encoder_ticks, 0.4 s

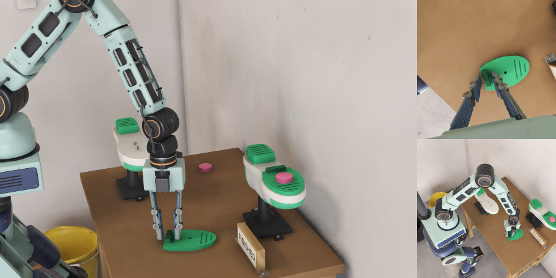R joints 27 38 -10 116 14 27 -118, 378 -253 33, 0 0 -100, 94 -34 0, 30. Torso joints 335. Camera 81 -1742 876, 25 89 -37, 96 -28 -5
2360,2484,1933,3371,2207,2352,704,30,335

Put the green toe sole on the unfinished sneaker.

2360,2484,1933,3371,2207,2352,704,0,335
